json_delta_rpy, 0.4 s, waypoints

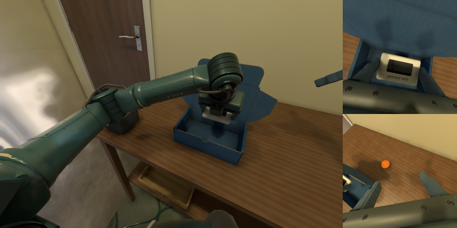R 582 -297 254, 57 32 -76, 51 -86 3, 90. L 511 -14 128, 51 -9 -86, -16 -99 1, 89. Base. Head 18 39. Camera 111 26 419, 74 23 -63, 30 -95 0

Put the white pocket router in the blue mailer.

{"right": {"position": {"x": -0.1, "y": 0.1, "z": 0.1}}, "left": {"position": {"x": 2.4, "y": -16.9, "z": -3.6}, "rotation": {"roll": 0.1, "pitch": 0.0, "yaw": -0.2}, "grip": 0.76}}
